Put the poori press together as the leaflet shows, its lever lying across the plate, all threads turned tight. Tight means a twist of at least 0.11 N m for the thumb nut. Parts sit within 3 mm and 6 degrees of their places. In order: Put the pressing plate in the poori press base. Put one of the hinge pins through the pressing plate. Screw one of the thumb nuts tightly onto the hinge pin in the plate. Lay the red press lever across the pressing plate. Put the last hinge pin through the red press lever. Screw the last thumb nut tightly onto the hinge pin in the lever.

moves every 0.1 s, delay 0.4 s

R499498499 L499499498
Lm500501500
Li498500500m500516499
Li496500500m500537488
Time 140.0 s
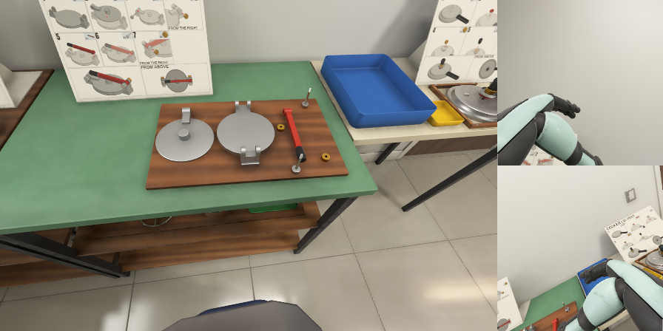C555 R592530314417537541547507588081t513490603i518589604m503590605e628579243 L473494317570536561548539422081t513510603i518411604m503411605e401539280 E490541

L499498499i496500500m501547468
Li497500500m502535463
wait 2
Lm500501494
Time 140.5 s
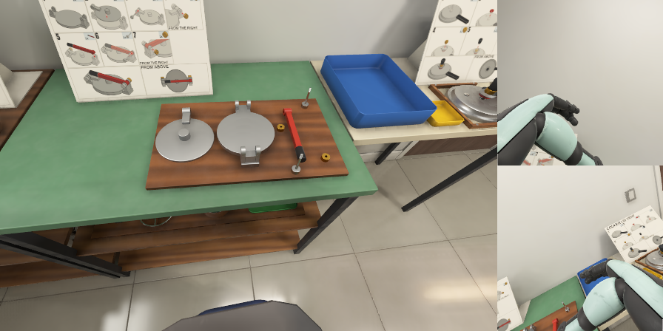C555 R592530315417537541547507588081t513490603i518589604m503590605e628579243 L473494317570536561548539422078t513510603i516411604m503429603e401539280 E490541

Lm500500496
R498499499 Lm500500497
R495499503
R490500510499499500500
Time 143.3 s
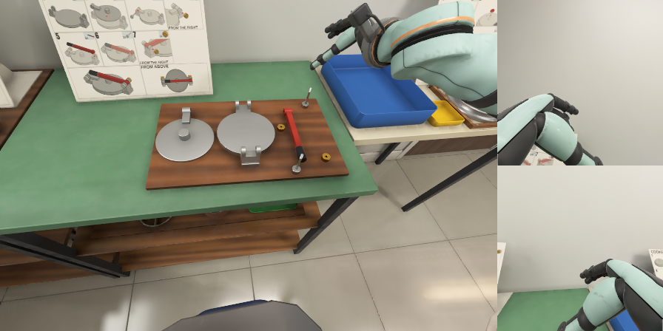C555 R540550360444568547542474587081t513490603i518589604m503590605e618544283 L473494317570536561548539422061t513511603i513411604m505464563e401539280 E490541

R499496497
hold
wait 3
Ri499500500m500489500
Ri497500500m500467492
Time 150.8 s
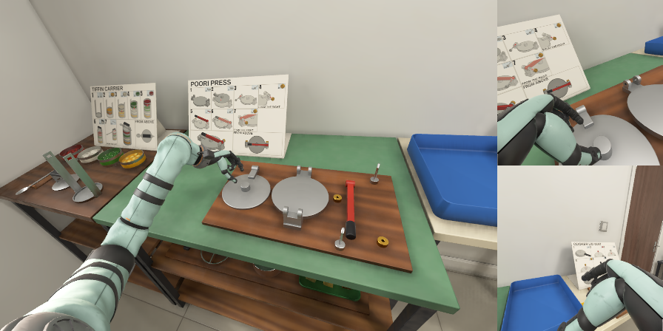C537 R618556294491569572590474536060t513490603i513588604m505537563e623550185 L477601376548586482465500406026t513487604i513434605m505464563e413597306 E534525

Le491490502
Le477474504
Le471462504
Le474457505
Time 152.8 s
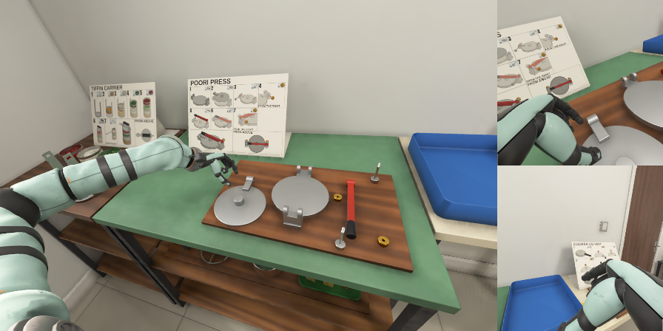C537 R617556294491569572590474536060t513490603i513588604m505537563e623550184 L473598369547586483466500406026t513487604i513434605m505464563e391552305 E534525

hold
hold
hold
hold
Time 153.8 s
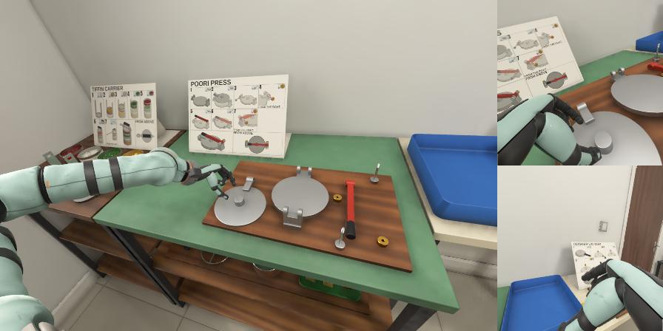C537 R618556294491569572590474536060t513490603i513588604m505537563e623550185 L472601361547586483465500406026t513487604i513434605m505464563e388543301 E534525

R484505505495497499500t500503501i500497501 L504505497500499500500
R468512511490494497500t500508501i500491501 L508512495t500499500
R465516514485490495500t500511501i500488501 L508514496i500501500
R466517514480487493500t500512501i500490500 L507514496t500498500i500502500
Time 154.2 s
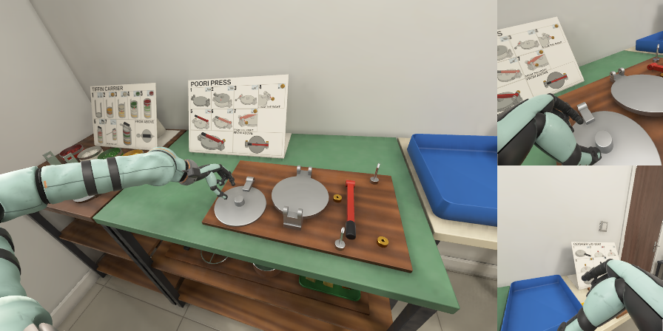C537 R618556294491568572590474536060t513490603i513588604m505537563e623550185 L472600360547586483465500406026t513487604i513434605m505464563e388542300 E534525

R466517513479486491500t500511500 L507511496t500495500i500505500m500500499
R467518512479486489500t500511500i500494499 L506508496t500498500i500501500
R468519511480485488500t500510500i500491500 L503503497t500496500i500504500
R468519511482485487500t500510500i500490500 L500500498t500496500i500504500
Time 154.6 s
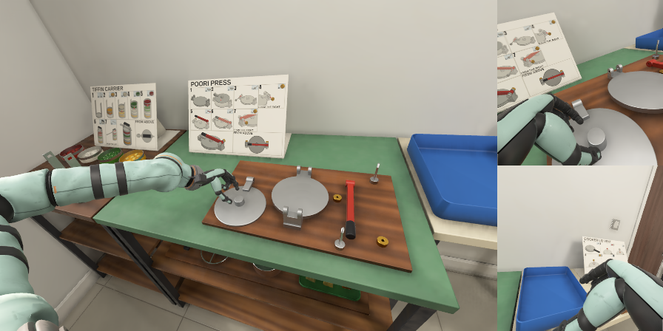C537 R607562298488578561585476547048t513497605i513579607m505537563e623552195 L475605359547586483466500406026t513487604i513434605m505464563e389546302 E534525

R468519511483485485500t500498500i500500499
R468519511484485484500t500506499i500492499m500500499 Lt500496500i500504500m500500501
R468520511486485484500t500500499i500497500 L500498498t500496500
R469521511487485483500t500504499i500496500 L501496498t500501500i500504500
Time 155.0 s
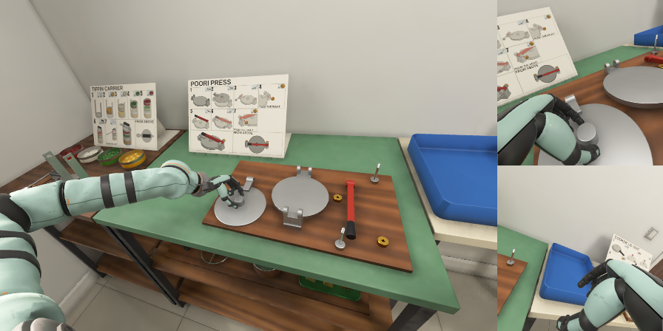C537 R594570303492594534571482568033t513508605i513571606m505537563e620551212 L477609358547586483466500406021t513484604i513437605m505464562e389552303 E534525

R469521510488484482500t500504500i500496500 L506482499t500492498i500508498m500500499
R469521510490484481500t501515498i502486497m500500498 L514466499t501482495i502517495m500500497
R470521509491484480500t500500501i500499500m500500501 L525457499t502477493i503519493
R470521508492484480500t499498501i499504501m500500501 L534456499t502480492i503517493m500500497
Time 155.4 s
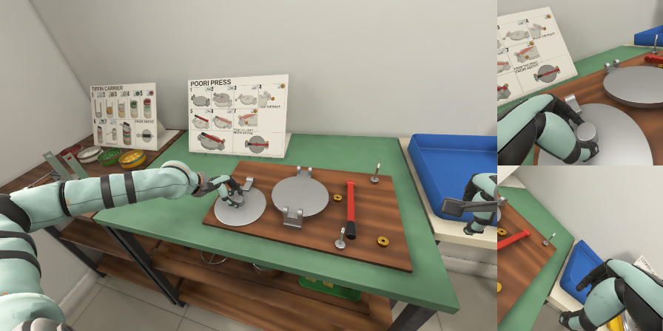C537 R579581308513599507546488588022t513515604i513561605m505537562e613550229 L477610358547586483466500406015t513480604i513441605m505464562e389552303 E534525

R471522508494483480500t499495501 L542462500t499510503i498490504m500500502
R472522509496484481500 L549471501t499507504i498492504
R481515505498490488500i500501500 L536484500t499506504i498494504
L514494499t500500502i500500502
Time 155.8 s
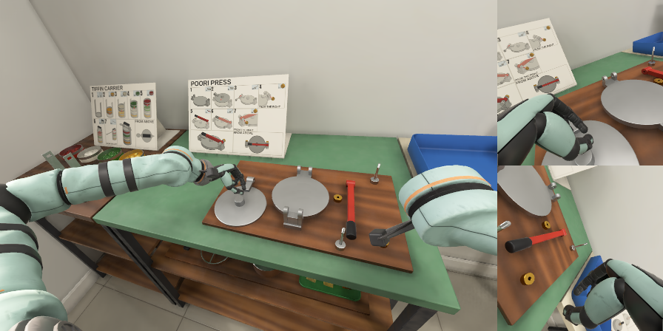C537 R566591313541591496521494598009t513523604i514553604m505537561e602552244 L484598359547586483466500406000t514466601i515456601m505464560e392549305 E534525

R499499498 Lt500496500i500504500
Lt500494500i500506500
R500498498 Li500506500
Lt500496500i501506499
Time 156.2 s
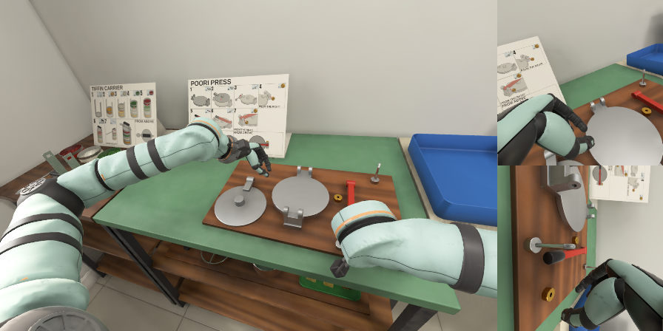C537 R556600316564577501499499600018t513518605i513560606m505537562e591557253 L501586359547587483466499406003t513472604i513449605m505464562e404557316 E534525

L498500499t500496499i501506498
L484505499499502500500t502486494i503516493m500500498
L468511500499503499500t502482492i503518492
L459514501t501491496i501509496
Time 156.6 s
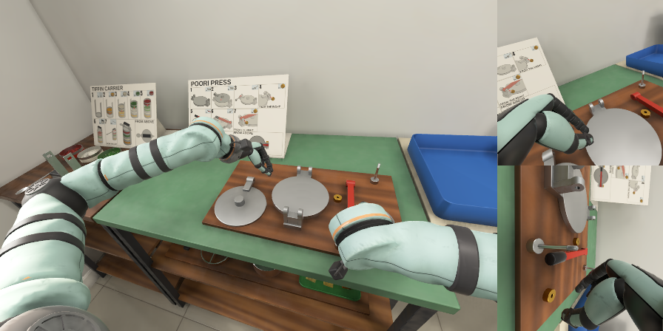C537 R556600317564577502498499600018t513518605i513560606m505537562e591557253 L502586359548586483466500406000t513467605i513454606m505464562e404557316 E534525

L456514502t500510500i499490500m500500501
R500499499 L460513501500499501500t501523500i499479501m500500502
L466513500t501522501i499477501
L475515499501499501500e494488490
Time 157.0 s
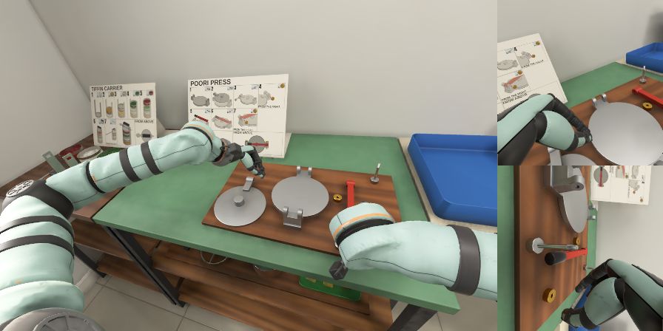C537 R555600316564577502499499600018t513518605i513560606m505537562e591557253 L494589359548586481464499407000t512464604i514458605m505464561e398554312 E534525

L483515497501499502500
L490509497500499501500t500502500
hold
Li500501500
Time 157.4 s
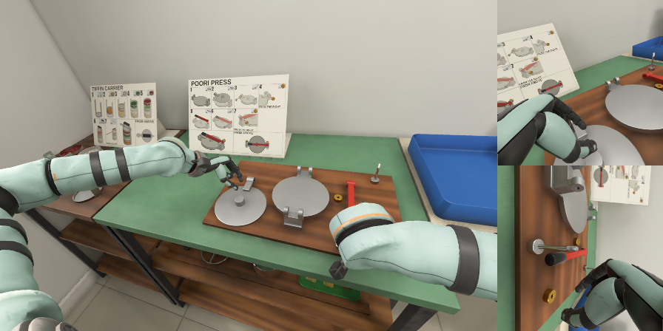C537 R556600317564577502499499600018t513518605i513560606m505537562e591557253 L478596361548586482465500406017t513481604i513441606m505464562e391541303 E534525

hold
hold
hold
L504509494
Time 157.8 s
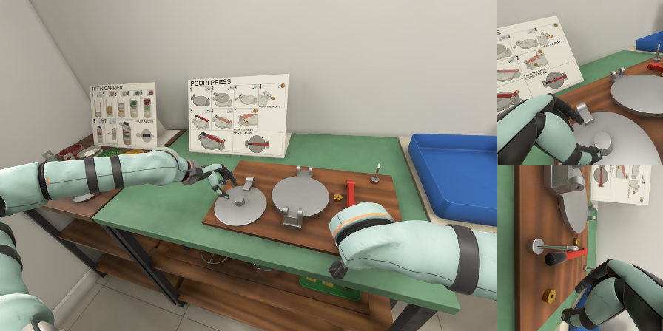C537 R556600317564577502499499600018t513518605i513560606m505537562e591557253 L473601360547586483466500406027t513488605i513434606m505464562e390540301 E534525

L509518491501499501500t500498500i500501499
L511517492t500495500i500506499
L509513494500500500500t500498500i500501500
L505507496
hold
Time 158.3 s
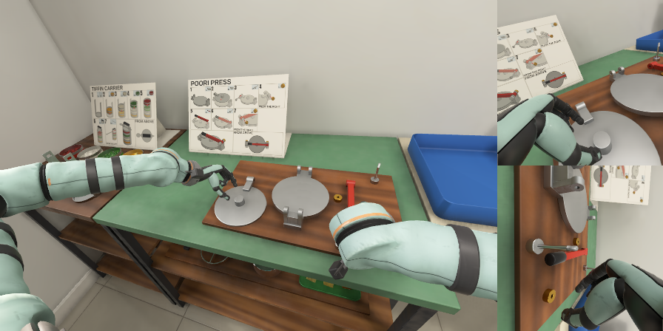C537 R556600317564577502499499600018t513518605i513560606m505537562e591557253 L474603360547586483466500406026t513488605i513435606m505464562e390542302 E534525

hold
Lt500498500i500504500
Lt500495500i500506500
Li500506500
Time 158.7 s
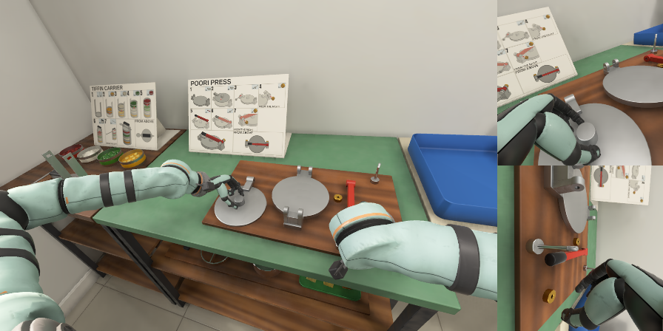C537 R556600317564577502499499600018t513518605i513560606m505537562e591557253 L477609358547587483466500406022t513485605i513437605m505464562e390551303 E534525

Lt500495500i500506500
Lt500496500i500501500
Lt500496500
Lt500494499i501509498
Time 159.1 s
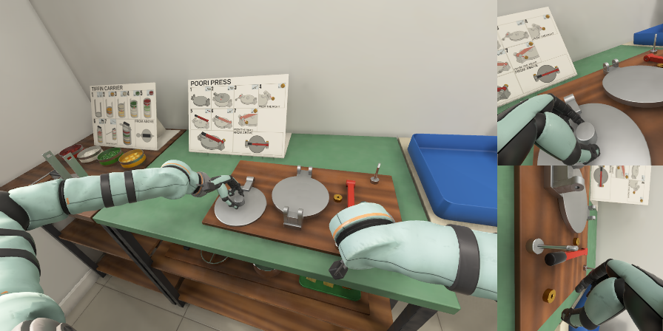C537 R556600317564577502499499600018t513518605i513560606m505537562e591557253 L477609358547587483466500406018t513482605i513440606m505464562e390551303 E534525

Lt501482494i503523492m500500498
Lt503471488i505533485m500500497
Lt504468486i506535483
Lm500500497
hold
Lt503468485m500500497
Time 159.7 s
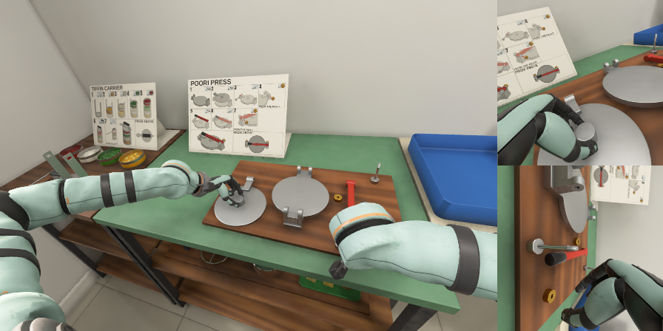C537 R556600317564577502499499600018t513518605i513560606m505537562e591557253 L478609358547587483466500406012t513478604i513443605m505464560e390551303 E534525

hold
L500499498
Lm500500497
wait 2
L499496498
L499493498m500499499
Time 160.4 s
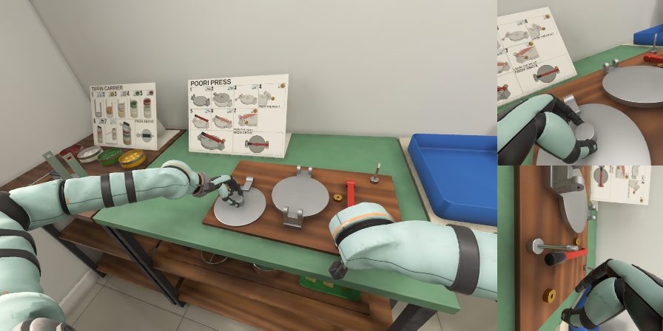C537 R556600317564577502499499600018t513518605i513560606m505537562e591557253 L478609358547587483466500406012t513478604i513443605m505464556e390551303 E534525

L500490499
L500489498
hold
L500494498
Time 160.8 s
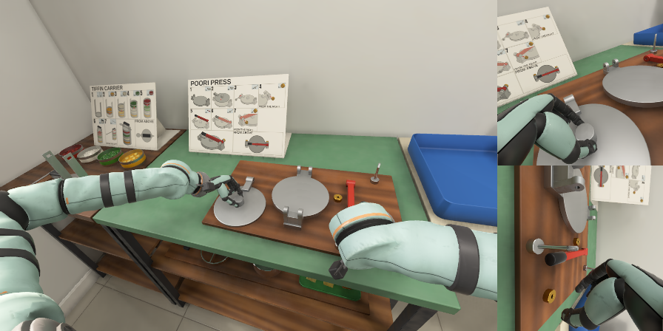C537 R556600317564577502499499600018t513518605i513560606m505537562e591557253 L477609358547587483466500406012t512478604i513443605m505464554e390551303 E534525

hold
hold
hold
hold
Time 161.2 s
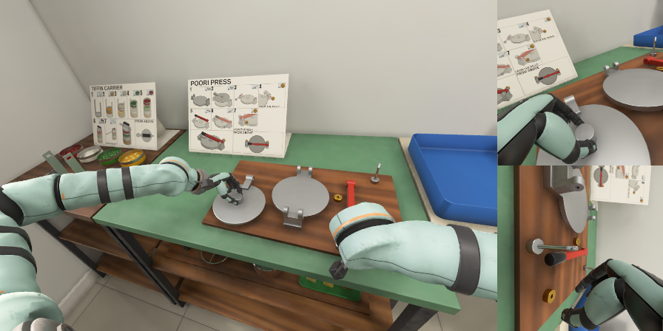C537 R556600317564577502499499600018t513518605i513560606m505537562e591557253 L477607357547587483466500406012t512478604i512443605m505463553e390548303 E534525

hold
L500496498
hold
L500497498
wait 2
R494508501500497497500 L510478498
R489517503499495494500 L522460499
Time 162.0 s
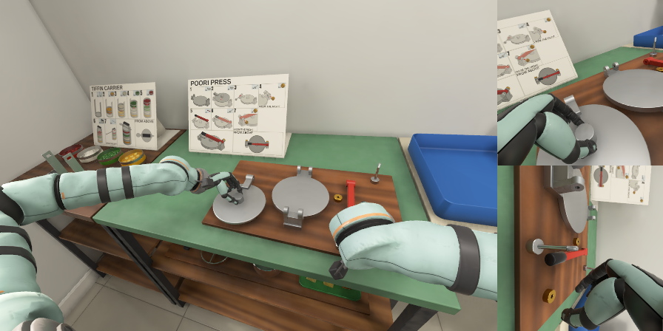C537 R556600317564577502499499600018t513518605i513560606m505537562e591557253 L478606358547587483466500406012t512478604i512443605m505463553e390548303 E534525

R493511502 L532457499501500500500
R497503500 L539461500
L545469501501500499500
R500498498 L549478501
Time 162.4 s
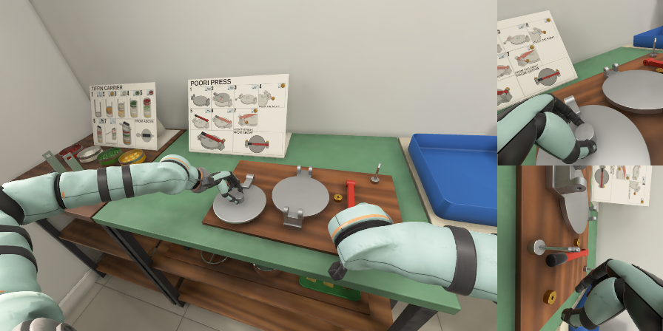C537 R554601317565576503497499600018t513518605i513560606m505537562e590558253 L480603358547587483466500406012t512477604i512443605m505463553e391547303 E534525

L552491500
L551504500
L541515499
R500498498 L529521499
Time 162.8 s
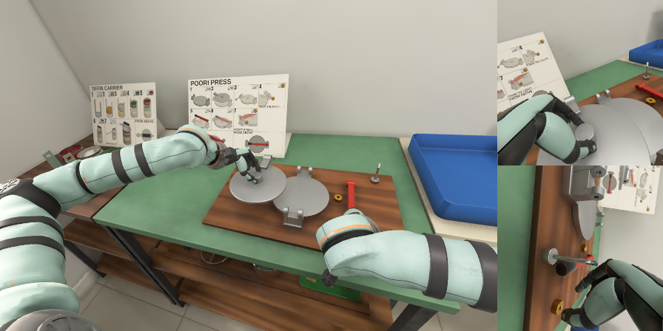C537 R552605318568573504494500600018t513518605i513560606m505537562e587560255 L496588358547587483466500406012t512477604i512443605m505463553e400554312 E534525

L517520498
L508515498501499499500t506468486
L502508499
hold
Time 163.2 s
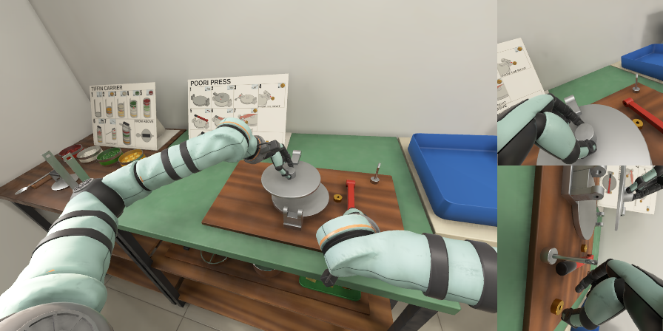C537 R552605318568573504494500600018t513518605i513560606m505537562e587560255 L517590359547587483466500406012t512477604i512443605m505463553e417566323 E534525

hold
hold
hold
hold
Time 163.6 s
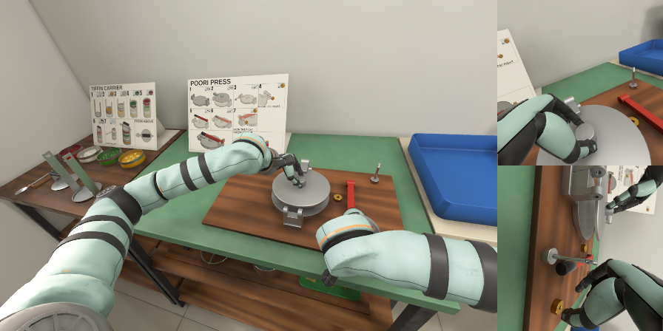C537 R552605318568573504494500600018t513518605i513560606m505537562e587560255 L522598359547587484467501406012t513478604i512444605m505463553e422572323 E534525

R501498498
R502499497
hold
R500498498 Lt502468485
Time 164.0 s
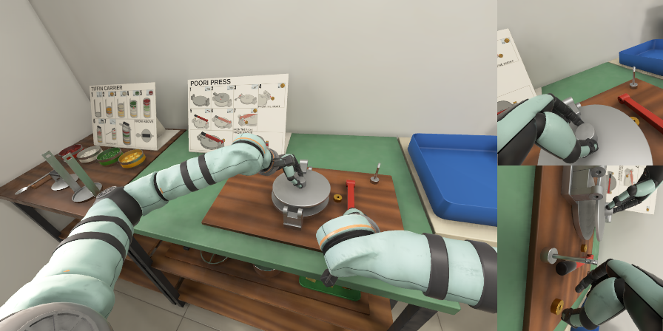C537 R552605318568573504494500600018t513518605i513560606m505537562e587560255 L522598359547587484467501406012t514478604i512444605m505463553e422572323 E534525

hold
L500496498501501500500
L499496498503503500500
L498497498504506500500
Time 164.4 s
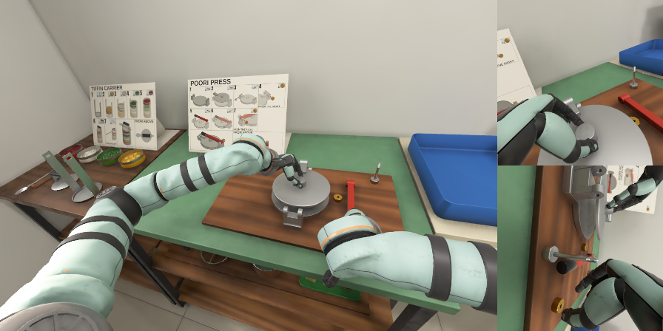C537 R553605318568573504494500600018t513518605i513560606m505537562e587560254 L522598359547587484467501406012t514478604i512444605m505463553e422572323 E534525

L498499498
L499499498
L500498499
hold
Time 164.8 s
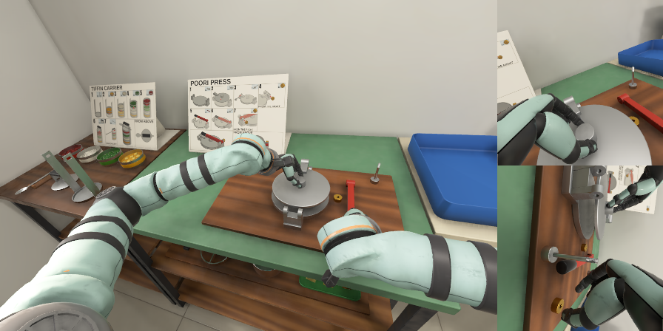C537 R553605318568573504494500600018t513518605i513560606m505537562e587560254 L522598359547587485465503406012t513478604i512444605m505463553e422572323 E534525

L500497498
hold
hold
L500501498500498500500
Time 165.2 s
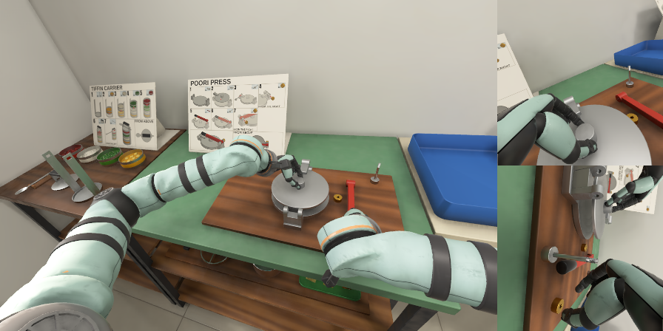C537 R553605318568573504494500600018t513518605i513560606m505537562e587560254 L521599359546587485461504408012t513478604i512444605m505463553e421572322 E534525

L500505498499497500500
L500507498499498500500
L499508498500499500500
L500507499
L500505499
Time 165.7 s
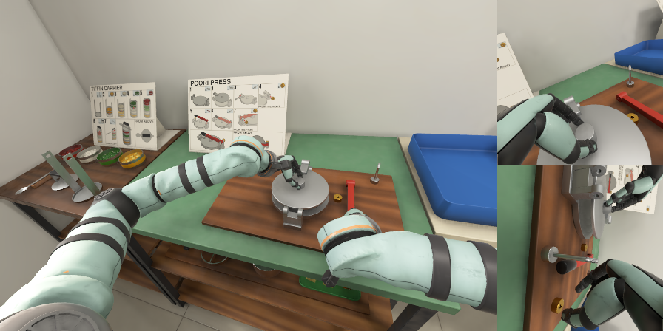C537 R553605318568573504494500600018t513518605i513560606m505537562e587560254 L521600359547587485463504407012t513478604i512444605m505463553e421573322 E534525

L500505499i506531484
hold
hold
hold
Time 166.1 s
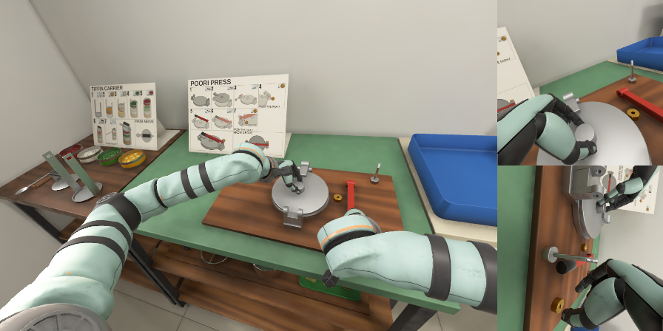C537 R553605318568573504494500600018t513518605i513560606m505537562e588560255 L521603359548587486465504407013t512479604i513445605m505463553e421575322 E534525

L500503498
L501500498498500501500i505530485
L502494500493498504500
L502490500489497506500
L502494499492499505500t506465485i505530486
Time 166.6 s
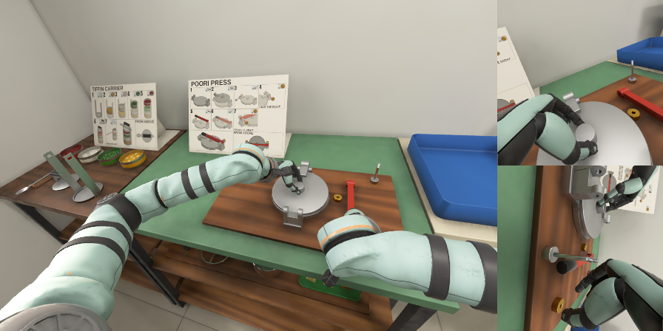C537 R553605318568573504494500600018t513518605i513560606m505537562e588560255 L521603360548587486464504407013t512479604i513445605m505463553e421576322 E534525

L500501498
L500506498
L500508498t509465485
L500511499
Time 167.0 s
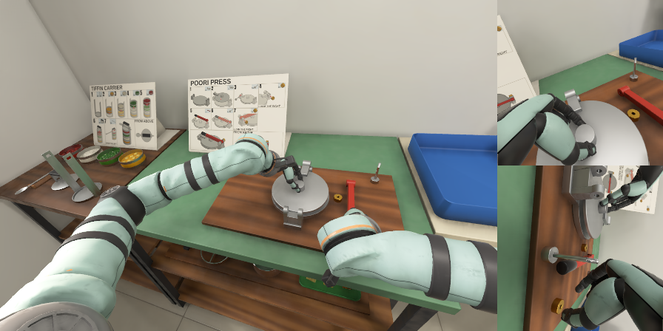C537 R553605318568573504494500600018t513518605i513560606m505537562e587560254 L522601359543587478467493406013t510479604i514445605m505463553e424572323 E534525

L500514499
L500514498t507465485i505530485
hold
L501514498
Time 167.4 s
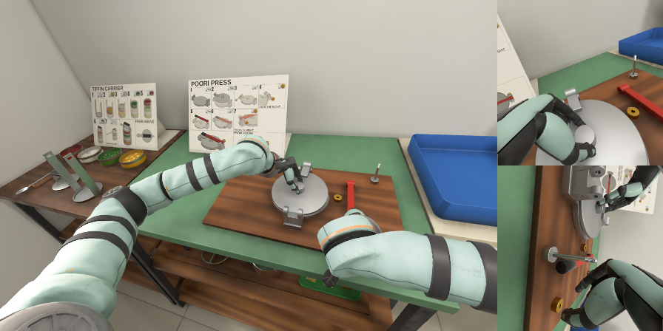C536 R553605318568573504494500600018t513518605i513560606m505537562e588560255 L522603360543587478467493406013t509480604i514447604m505463553e425573325 E534525

hold
hold
L501511497
L501509497498499502500
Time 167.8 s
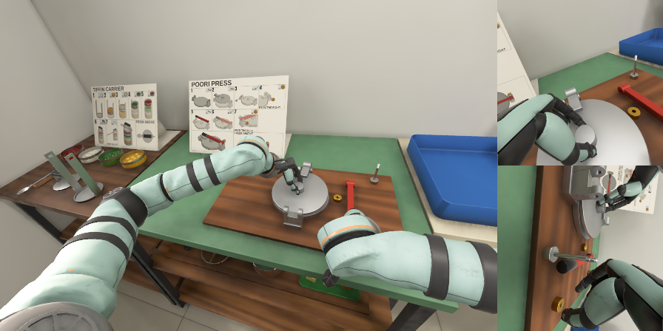C536 R553605319568573504494500600018t513518605i513560606m505537562e588560256 L522604361544587479467493406014t509481604i515447604m505463553e425574325 E534525

L502503497495494505500
L503499497492490508500
L503502497494493506500
L501507497
L500512496
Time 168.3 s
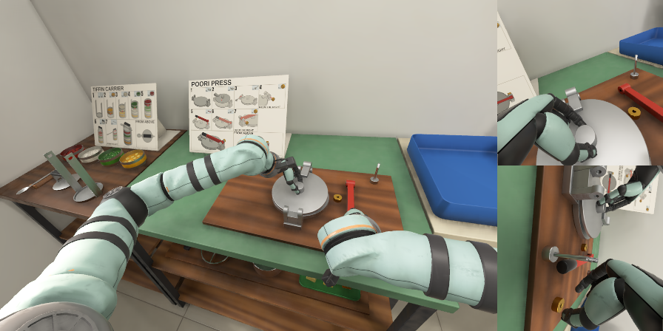C536 R553605319568573504494500600018t513518605i513560606m505537562e588560256 L522604361543587478467493406014t509481604i515448604m505463553e425574325 E534525

L500516497
L501519498
L501522499
L501522499i504525487
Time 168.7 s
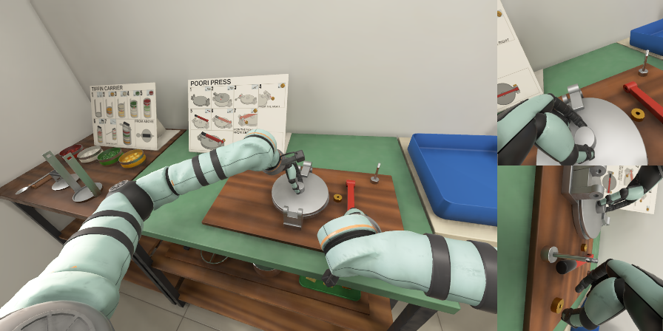C537 R553605318568573504494500600018t513518605i513560606m505537562e587560255 L522603360540589477478485404014t506482604i515448604m505463553e428571326 E534525

Li503523489
hold
hold
L501507498499500501500
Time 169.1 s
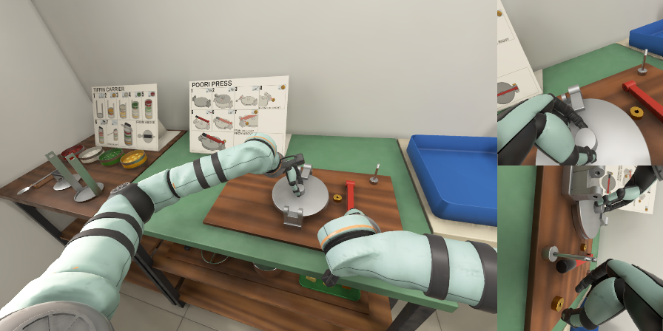C536 R553605319568573504494500600018t513518605i513560606m505537562e588561256 L523605361541588477477486404016t506485604i515452602m505463553e429573327 E534525

L501497498500500500500
L501492499503502498500
L499489499505504497500
L498487497505505496500t511461486i505525485
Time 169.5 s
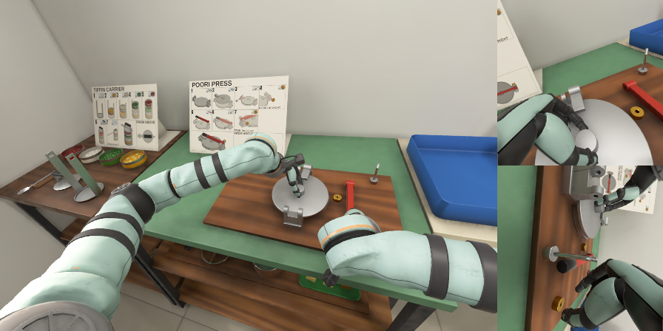C536 R553605319568573504494500600018t513518605i513560606m505537562e588561257 L523605361541588477477485404017t507488604i515455601m505463553e429573327 E534525

L498486496505506496500
L498487498505506496500t511465487i505529483
L498489499505505496500
L499493499
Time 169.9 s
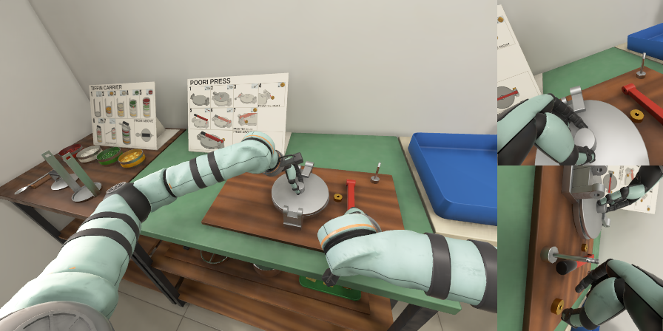C537 R553605318568573504494500600018t513518605i513560606m505537562e587560254 L522603359542588479475489404015t505484604i514451604m505463553e426571324 E534525

L500496499501501499500
hold
hold
hold
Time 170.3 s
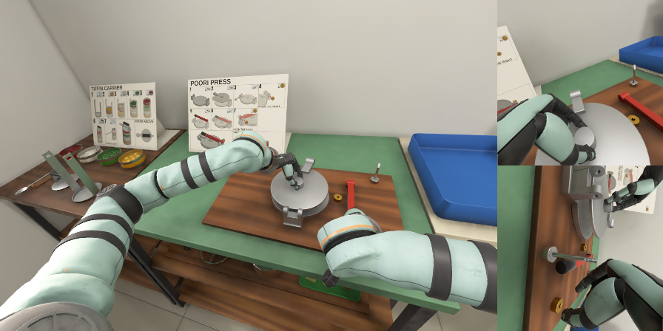C537 R553604318568573504494500600018t513518605i513560606m505537562e587560255 L521598359546587483466499406014t506483604i514449605m505463553e422571323 E534525

hold
L500498498
L500499499t509465487i505530482
hold
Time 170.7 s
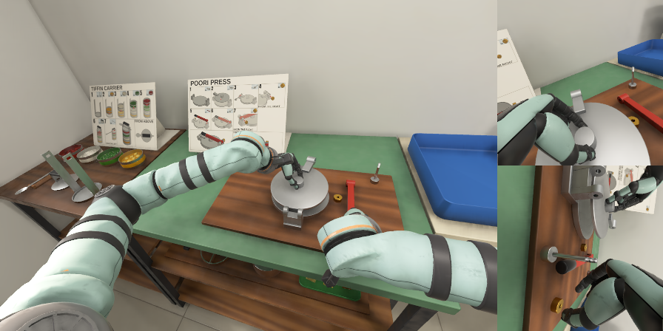C537 R553605318568573504494500600018t513518605i513560606m505537562e587560254 L521597359547587483465500406014t506483604i514449605m505463553e422571323 E534525

hold
L500497498
hold
L501498498499496501500
L502499499496490503500
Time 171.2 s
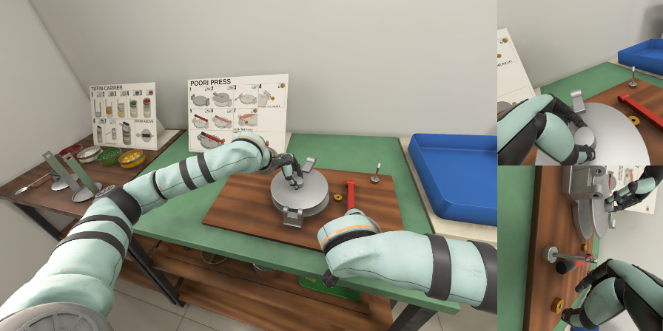C537 R553605318568573504494500600018t513518605i513560606m505537562e587560254 L521598360547587483465500406014t506482604i514450605m505463553e422572323 E534525

L502499499495486504500
L502499499495484504500
L502498499496488503500
L501497498499494502500
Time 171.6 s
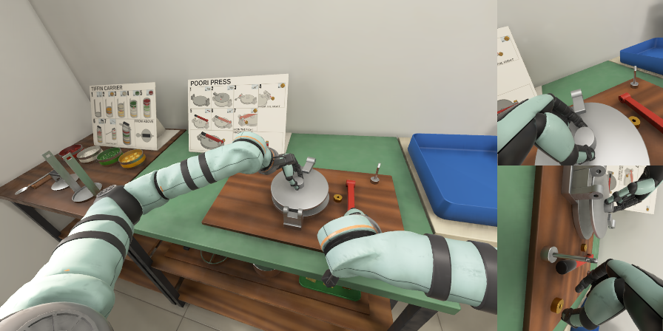C537 R553605318568573504494500600018t513518605i513560606m505537562e587560254 L522598359547587483468499405014t506482604i514450605m505463553e422572323 E534525

L500497498
L500497498500500500500
hold
Li505530481
